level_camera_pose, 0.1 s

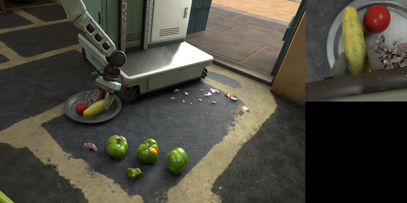R -176 646 879, -23 90 -36, -84 0 55, 47. Camera 687, 5 57 82, 100 -9 0
R456662470477590464416500555047

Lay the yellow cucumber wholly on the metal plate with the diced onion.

R456663470477590464416500555043
